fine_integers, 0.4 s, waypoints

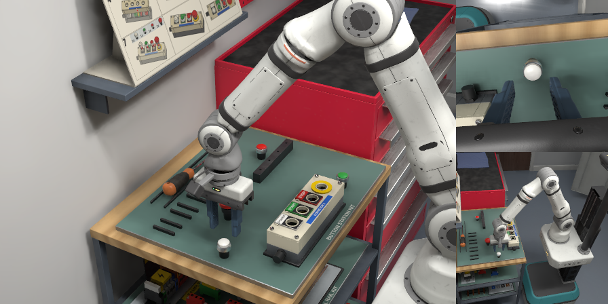R 500 73 890, 0 -1 -100, 100 0 0, 42. Base. Camera -116 1024 1799, 45 -71 -54, -85 -52 -3
49966,7265,89019,22130,22169,-92,4207,0,0,0

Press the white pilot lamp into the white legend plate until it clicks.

50305,7849,87658,22156,22182,-13,4207,5,0,0
